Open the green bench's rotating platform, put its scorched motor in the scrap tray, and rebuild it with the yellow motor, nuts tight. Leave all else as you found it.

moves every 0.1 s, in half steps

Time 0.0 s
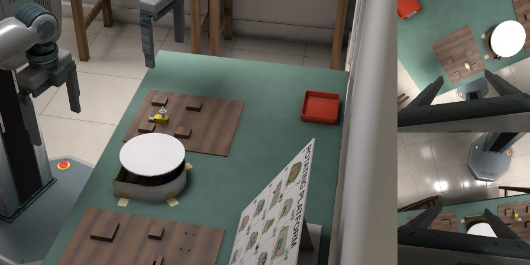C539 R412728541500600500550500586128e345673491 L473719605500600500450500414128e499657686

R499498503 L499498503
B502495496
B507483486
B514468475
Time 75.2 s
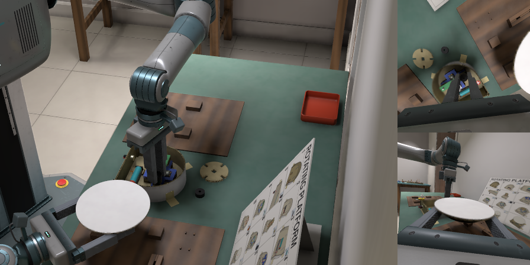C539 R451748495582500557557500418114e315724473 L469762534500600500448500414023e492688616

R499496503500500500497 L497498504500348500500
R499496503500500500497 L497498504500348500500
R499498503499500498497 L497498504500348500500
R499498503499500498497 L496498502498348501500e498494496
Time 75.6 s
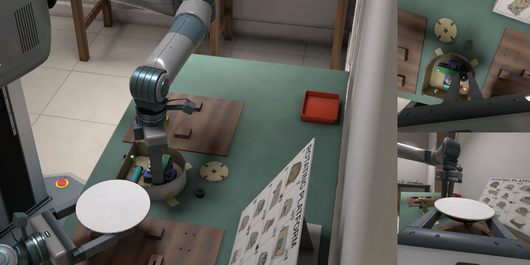C539 R451748495582500557557500418114e315724473 L469762534500600500530500405023e492688616

R499498503500500500497 L498498501498348501500
R499496503500500500497 L498498501498348501500
R499498503500500500497 L498498501498348501500
R499498503500500500497 L498498501498348501500
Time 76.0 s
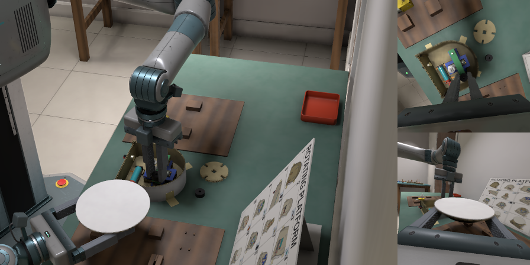C539 R451748495582500557557500418114e315724473 L469762534500600500592500460023e492687616

R499498503500500500497 L498498501498348501500
R501498502500500500497 L498498501498348501500
R501498502498500501497 L500498500498348501500
R499498503498500501497 L500498500498348501500e497492495
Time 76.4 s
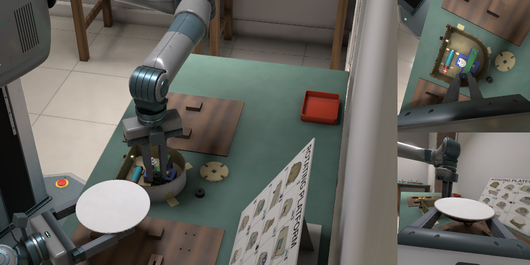C539 R451748495582500557557500418114e316724473 L468762534500600500591500542023e492687616

R499496503500500500497 L500498500498348501500
R499496503500500500497 L500498500498348501500
R499498503500500500497 L500498500500348500500
R499498503500500500497 L501498502500348500500
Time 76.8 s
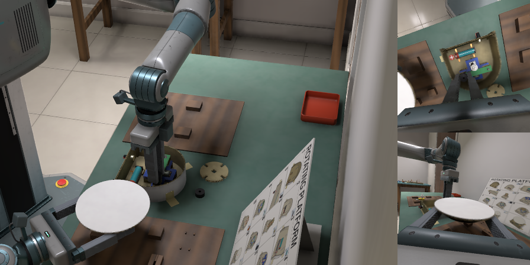C539 R451748495582500557557500418114e315724473 L468762534500600500529500596023e492685616

R499498503500500500497 L501498502499348498500
R499498503500500500497 L501498502499348498500
R499498503500500500497 L501498502500348500500
R499498503500500500497 L501498502500368500500
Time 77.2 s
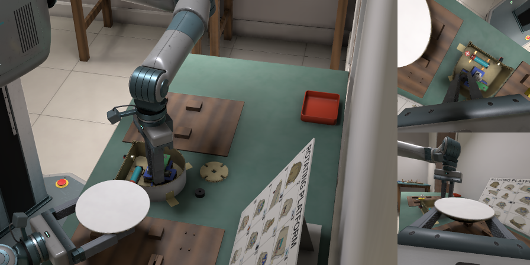C539 R451748495582500557557500418114e315724473 L468762534500600500447500585023e491684616

R499496503500500500497 L501498502500414500500
R501496502500500500497 L502498504499456498500
R501496502500500500497
R501498502500500500497
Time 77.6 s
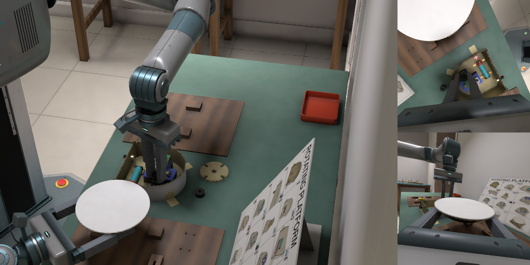C539 R451748495582500557557500418114e315724473 L468762534500600500419500559023e491683616

R500498504499500498497
R500498504499500498497
R499498503500500500497
R499498503500500500497
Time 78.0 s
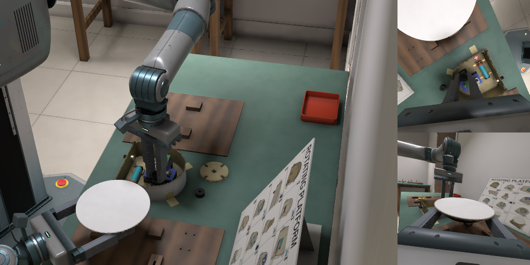C539 R451748495582500557557500418114e316724473 L468762534500600500419500559023e491683616

R499498503498500501497 L500498504500506500511
R499498503498500501497 L500498504499544498500
R499496503500500500497 L499498503499588498500
R499496503500500500497 L499498503499626498500
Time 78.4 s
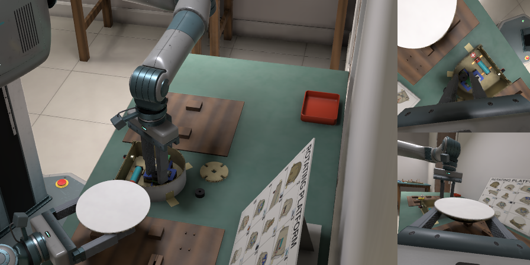C539 R451748495582500557557500418114e316724473 L469762534500600500438500578034e492684616

R499496503500500500497 L498498501500642500500
R499498503500500500497 L499498503500648500500
R499498503500500500497 L499498503500650500500e499506498
R499498503500500500497 L499498503500650500500
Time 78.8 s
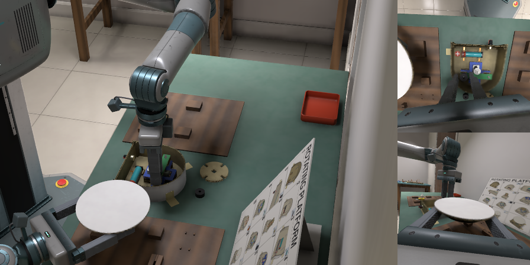C539 R451748495582500557557500418114e315724473 L469762534500600500515500599034e492685616

R499496503500500500497 L499498503500652500500
R499496503500500500497 L499498503500650500500
R499498503500500500497 L499500503500650500500
R500498504500500500497 L499498503499650498500
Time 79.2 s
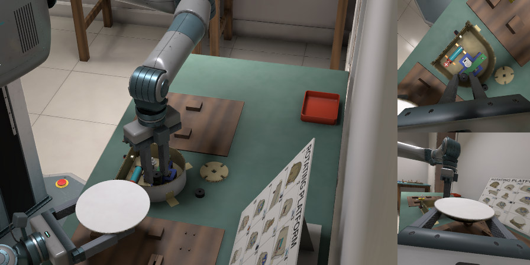C539 R451748495582500557557500418114e315724473 L468762534500600500584500555034e492686616

R500498504500500500497 L499498503499652498500
R499498503500500500497 L499498503500652500500
R499496503499500498497 L499498503500650500500
R499498503499500498497 L501498502500650500500
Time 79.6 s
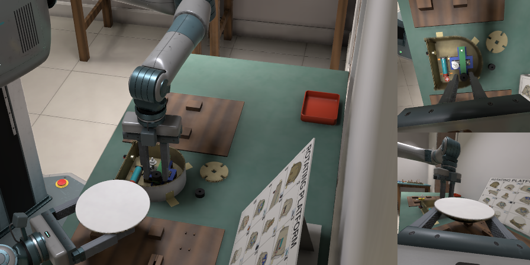C539 R451748495582500557557500418114e315724473 L468762534500600500596500474034e492687616

R499498503500500500497 L499498503500650500500
R499498503500500500497 L499498503500650500500
R501496502500500500497 L499498503500650500500e498502496
R501496502500500500497 L499498503500650500500
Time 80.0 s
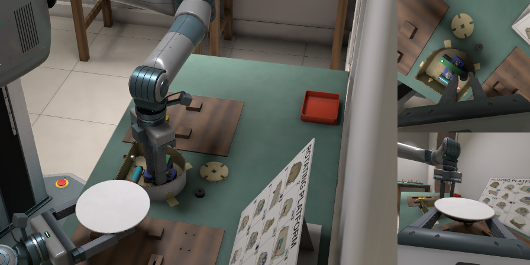C539 R451748495582500557557500418114e315724474 L468762534500600500545500411034e492688616

R499496503500500500497 L499498503500652500500
R499498503498500501497 L499498503500652500500
R499498503498500501497 L499498503500652500500
R499498503500500500497 L499498503500650500500
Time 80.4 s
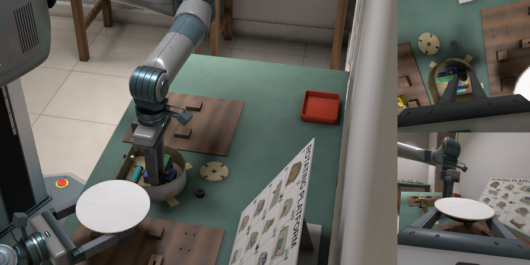C539 R451748495582500557557500418114e315724473 L468762534500600500463500407034e492688616

R499498503500500500497 L499498503500650500500
R499498503500500500497 L501498502499650498500
R499496503500500500497 L501498502499650498500
R499496503500500500497 L500498504499650498466
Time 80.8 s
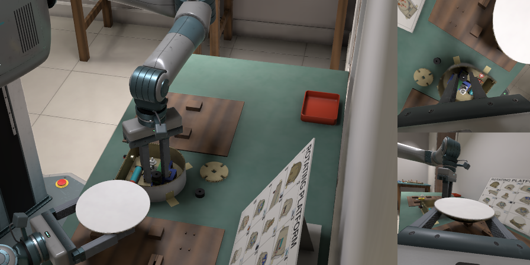C539 R451748495582500557557500418114e315724473 L468762534500600499406500466034e492689616

R499496503500500500497 L500498504500626500500
R499498503500500500497 L499498503500586500500
R499498503500500500497 L499498503500516500500
R500498504500500500497 L499498503500444500500
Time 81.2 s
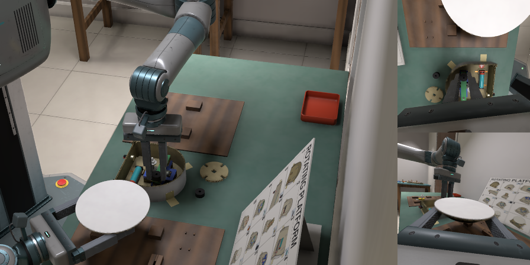C539 R451748495582500557557500418114e315724473 L468762534500600500400500506022e492690616

R500498504499500498497 L499498503500390500500e496494493
R499498503499500498497 L499498503500362500500
R499498503500500500497 L499498503500352500500
R499496503500500500497 L499498503500348500500
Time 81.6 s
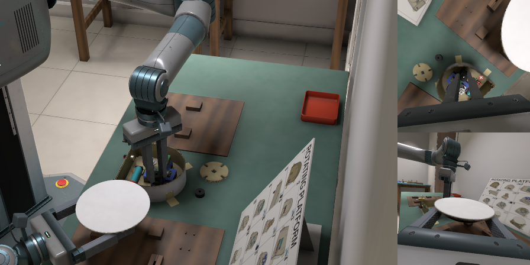C539 R451748495582500557557500418114e315725474 L469762534500600500423500437022e492688616

R501496502500502500497 L499498503500348500500
R499496503500500500497 L499498503498348501500
R499498503500500500497 L499498503498348501500
R499498503500500500497 L499498503498348501500
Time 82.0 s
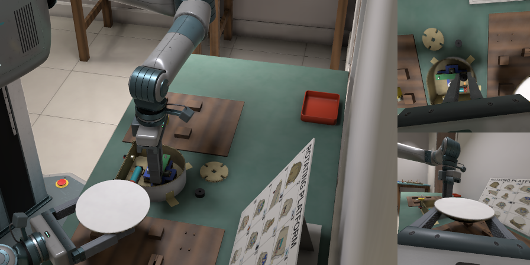C539 R451748495582500557557500418114e315725474 L469762534501600500496500400022e492688616

L499498503498348501500e499498498
L499498503498348501500
R499498503498500501497 L499498503498348501500
L498498501498348501500
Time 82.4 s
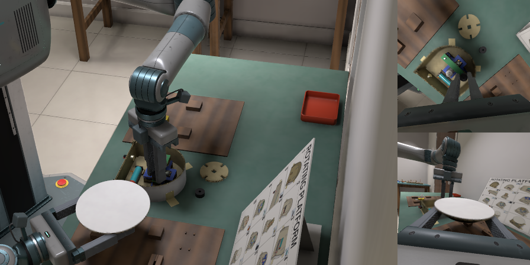C539 R451748495582500557557500418114e315725474 L469762534500600500573500431022e492688616

R499496503500500500497 L498498501498348501500
R499496503500500500497 L498498501498348501500e498496496
R499496503500500500497 L498498501497348499500
R499498503500500500497 L499498503497348499500
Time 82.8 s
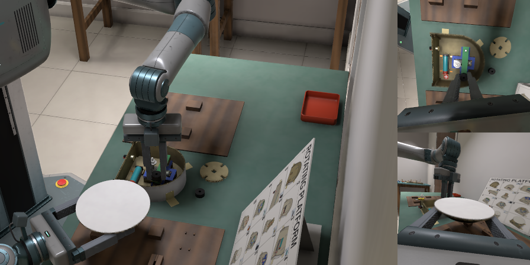C539 R451748495582500557557500418114e315724474 L468762534500600500600500509022e492687616

R499498503500500500497 L499498503498348501500
R499498503500500500497 L499498503500348500500
R499498503500500500497 L499498503500348500500
R499498503500500500497 L499498503500348500500
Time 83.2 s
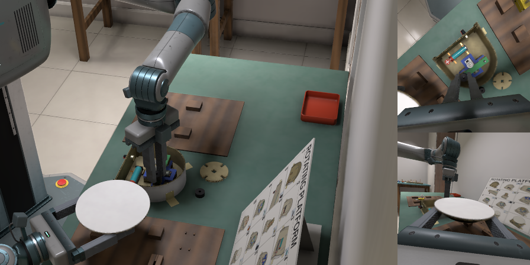C539 R451748495582500557557500418114e315724474 L468762534500600500559500581022e492686616

R499498503500500500497 L499498503500348500500e496492493
R500496504499500498497 L499498503500348500500
R500496504499500498497 L499498503498348501500
R499498503500500500497 L499498503498348501500
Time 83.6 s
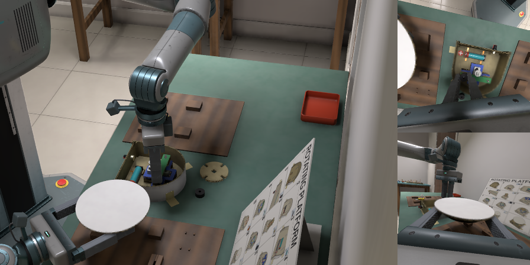C539 R451748495582500557557500418114e315724474 L468762534500600500479500598022e492684616

R501498502500500500497 L499498503498348501500
R499498503500500500497 L499498503498364501500
R499496503500500500497 L499498503500408500500
R499496503500500500497 L499498503500452500500
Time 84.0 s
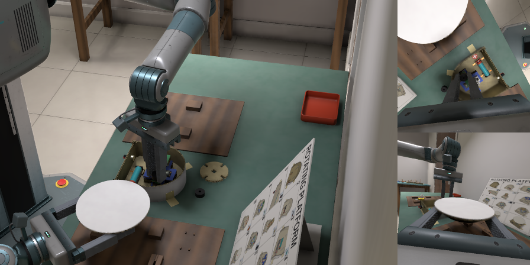C539 R451748495582500557557500418114e315724474 L468762534500600500422500562022e491684616

R499496503500500500497
R499498503498500501497
R499498503498500501497
R499498503500500500497
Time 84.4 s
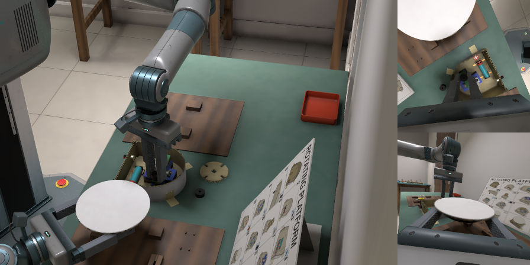C539 R451748495582500557557500418114e315724474 L468762534500600500419500559022e491683616

R499498503500500500497 L499498503500504500511
R499498503500500500497 L499498503500538500500
R499496503500500500497 L499498503500586500500
R499496503500500500497 L501498502499624498500e498504496
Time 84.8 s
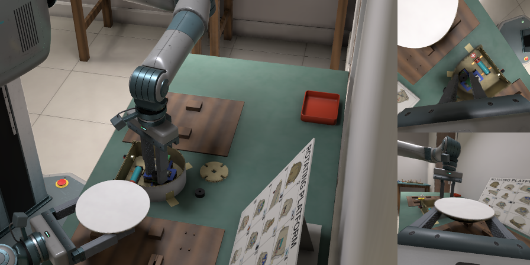C539 R451748495582500557557500418114e315724474 L468762534500600500437500578033e491684616

R499496503500500500497 L501498502498644501500
R501498502500500500497 L499498503500650500500
R499498503499500498497 L499498503500654500500
R500498504499500498497 L499498503499654498500
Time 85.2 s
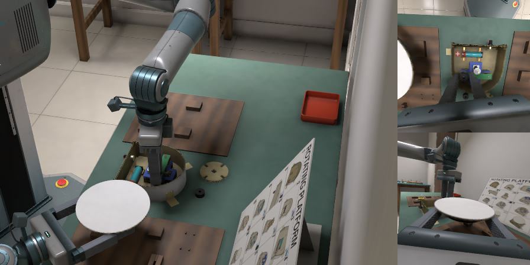C539 R451748495582500557557500418114e315724474 L468761534500600500516500599033e491685616

R499498503500500500497 L499498503500654500500
R499496503500500500497 L499498503500654500500
R499496503500500500497 L499498503500654500500
R499498503500500500497 L499498503500654500500
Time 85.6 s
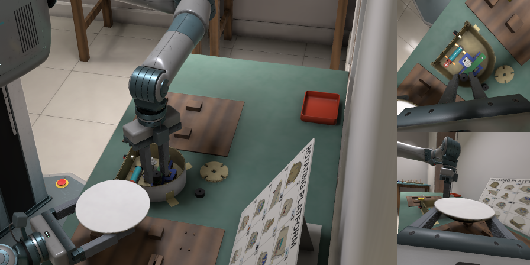C539 R451748495582500557557500418114e315725474 L468762534500600500585500553033e492686616

R499498503500500500497 L499498503500654500500
R499498503500500500497 L499498503500654500500
R499498503500500500497 L501498502500652500467
R500498504500500500497 L499498503498620501500
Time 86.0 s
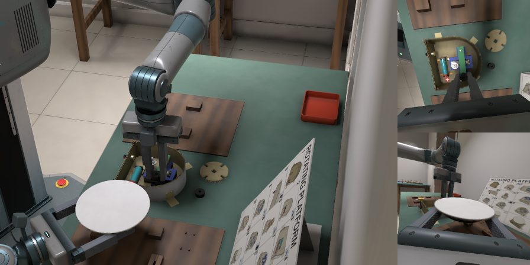C539 R451748495582500557557500418114e315725474 L468762534500600500596500471023e492687616

R500498504500500500497 L499498503498576501500
R499496503498500501497 L499498503498502501500e499496498
R499496503498500501497 L499498503500434500500
R499496503500500500497 L499498503500384500500
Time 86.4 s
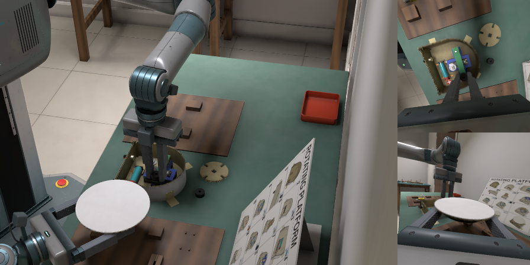C539 R451748495582500557557500418114e315724474 L468762534500600500596500471023e492687616

R499498503500500500497 L499498503500362500500
R501498502500500500497 L499498503500354500500
R501498502500500500497 L499498503500352500500
R499498503500500500497 L499498503500350500500
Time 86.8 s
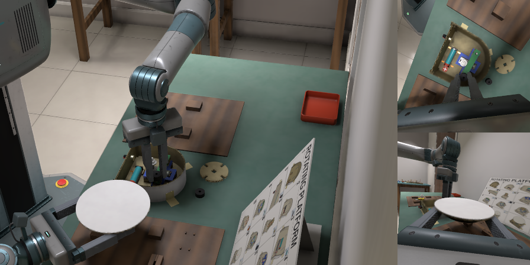C539 R451748495582500557557500418114e315725474 L469761534500600500587500549023e492686616

R499498503500500500497 L499498503498350501500
R499496503499500498497 L499498503498350501500
R499496503499500498497 L499498503498350501500
R499498503500500500497 L499498503498350501500e497492495
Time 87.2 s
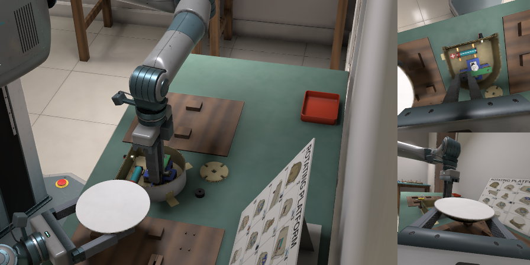C539 R451748495582500557557500418114e315725474 L469761534500600500522500598023e492685616

R499498503500500500497 L499496503498352501500
R499498503500500500497 L499496503498352501500
R499496503500500500497 L498494501498352501500
R499496503500500500497 L498494501498360501500
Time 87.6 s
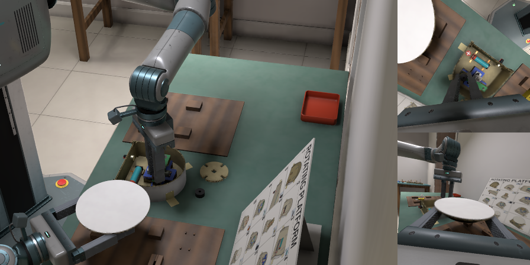C539 R451748495582500557557500418114e315725474 L469761534500600500443500582023e491684616

R499496503500500500497 L498492501498400501500
R499498503500500500497
R499498503500500500497
R499498503498500501497
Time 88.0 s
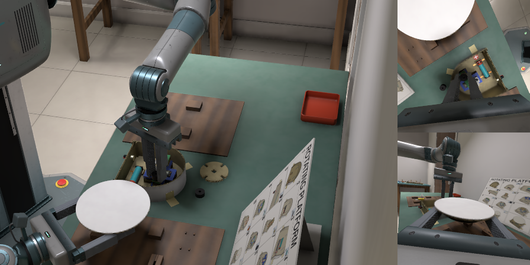C539 R451748495582500557557500418114e315725474 L469761534500600500419500559023e491683616

R499498503498500501497
R499496503500500500497
R500498504500500500497 L498494501499500498511
R499498503500500500497 L498494501499530498500
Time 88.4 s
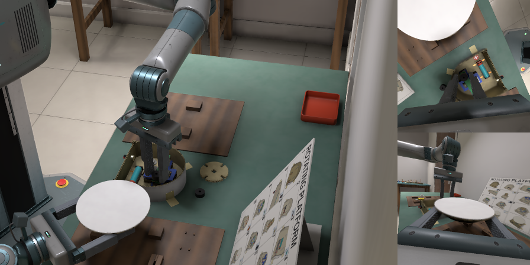C539 R451748495582500557557500418114e315725474 L468761534500600500419500559034e491683616

R499498503499500498497 L499496503499576498500
R499498503500500500497e506498499 L500500504500618500500
R500498504500500500497e506498499 L502500504500642500500
R499496503500500500497e504494498 L502500504500650500500
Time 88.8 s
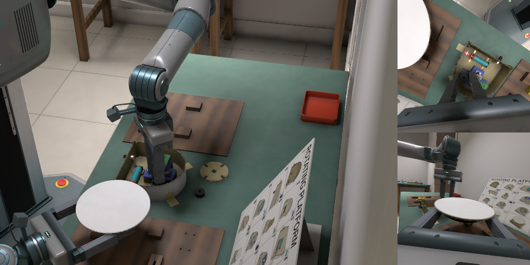C539 R451748495582500557557500418114e315724474 L468761534500600500469500595034e491684616

R499496503500500500497 L499500503500652500500
R499496503500500500497 L499500503500654500500
R499498503500500500497 L499500503500654500500
R499498503500500500497 L499500503500654500500
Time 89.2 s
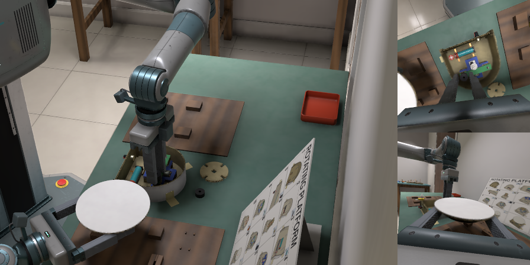C539 R451748495582500557557500418114e315724473 L468761534500600500552500586034e491685616

R499498503500500500497 L499500503498654501500
R499498503500500500497 L499498503498654501500e500502500
R499498503500500500497 L499498503500654500500
R499498503500500500497 L499498503499654498500
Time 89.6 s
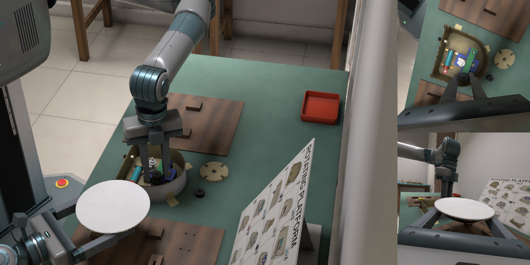C539 R451748495582500557557500418114e315724473 L468761534500600500599500517034e492686616

R499496503499500498497 L499498503499654498466
R499496503497500499497 L499500503500628500500
R500496504498500501497 L502500504500586500500
R500498504500500500497 L499500503500516500500
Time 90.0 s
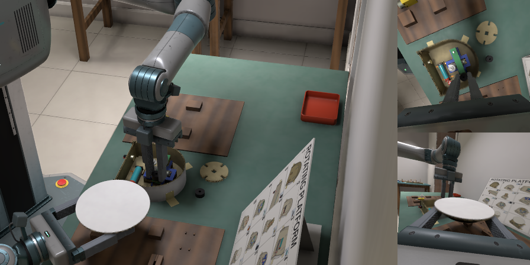C539 R451748495582500557557500418114e315724473 L468761534500600500588500453023e492687616

R499498503500500500497 L499500503500446500500
R499498503500500500497 L499498503500392500500
R501498502500500500497 L499498503500364500500
R499498503500500500497 L499498503498354501500
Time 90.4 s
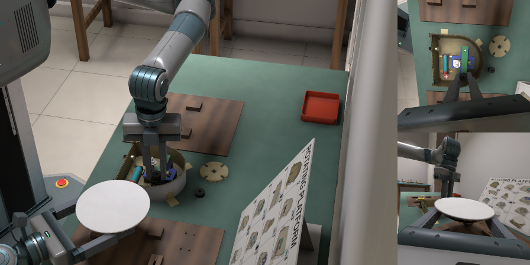C539 R451748495582500557557500418114e315724473 L468761534500600500600500506023e492687616

R499498503500500500497 L499498503498352501500
R499496503500500500497 L499498503498352501500
R499496503500500500497 L499498503498350501500e498496496
R499496503500500500497 L499498503498350501500
